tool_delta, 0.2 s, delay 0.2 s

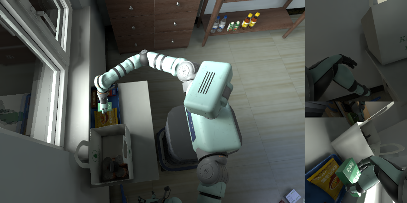R -302 1080 401, -26 96 10, 6 12 -99, 43, tips 13 11 105, 18 66 105, 3 68 105. L -42 1210 -105, -34 87 37, 91 21 35, 72, tips 13 3 105, 18 -82 106, 3 -81 105. Base. Camera 1277, 0 93 37, 100 0 0

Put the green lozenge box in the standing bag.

R489569426515508500485t500506500i500497500m500498499 L500500500500500500501t500500500i500501500m500500500
